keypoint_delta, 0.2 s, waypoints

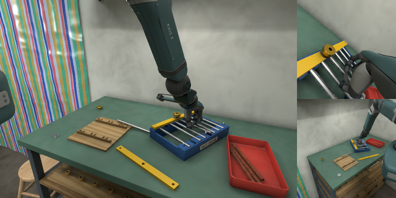R 179 355 623, 10 100 -2, 70 -5 71, 0, tips 18 35 106, 23 55 108, 6 44 63. Base. Camera 393, 0 36 93, 100 0 0

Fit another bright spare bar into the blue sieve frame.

R500500500495501496504500504t501496500i504505500m500500501 B500500500
